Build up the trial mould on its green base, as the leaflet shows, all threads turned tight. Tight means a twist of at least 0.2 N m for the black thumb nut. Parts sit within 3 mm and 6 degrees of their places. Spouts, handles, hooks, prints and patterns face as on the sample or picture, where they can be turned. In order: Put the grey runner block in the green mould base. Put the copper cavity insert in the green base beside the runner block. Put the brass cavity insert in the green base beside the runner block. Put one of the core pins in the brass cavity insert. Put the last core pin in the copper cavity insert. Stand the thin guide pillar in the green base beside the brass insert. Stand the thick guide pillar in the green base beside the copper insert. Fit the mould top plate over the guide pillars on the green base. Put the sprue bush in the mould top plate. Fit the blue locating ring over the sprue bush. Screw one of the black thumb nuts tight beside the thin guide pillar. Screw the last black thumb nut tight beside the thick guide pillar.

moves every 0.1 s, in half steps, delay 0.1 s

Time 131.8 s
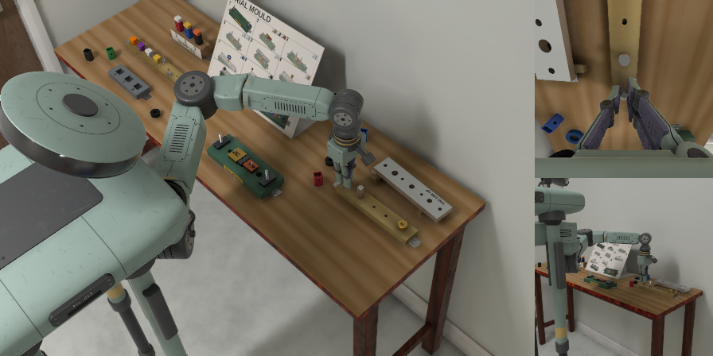C550 R519847535500600500425500434010e431786556

hold
hold
R500484500
R498468500
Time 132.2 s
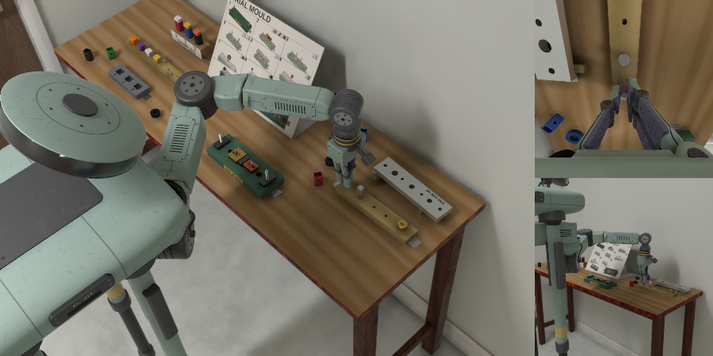C550 R519847535500600500425500434009e431786556

R496452502
R490446507
R473446513
R449452525
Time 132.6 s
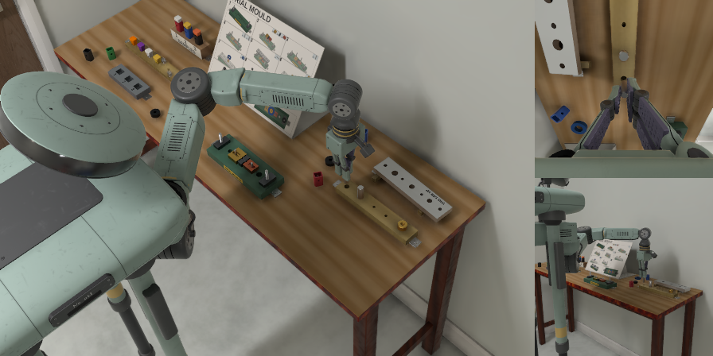C550 R518840536500600500425500434009e430782555

R422464536e420498506
R402478547e400506505
R393492552e388506498
R389496554e385506490
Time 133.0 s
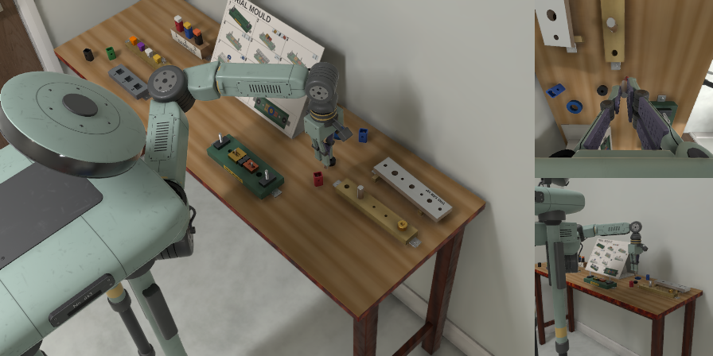C550 R503831543501600501425501434009e414781555

R393496552e393514486
R393496552e397516479
R389496554e394514471
R391498552e404508465
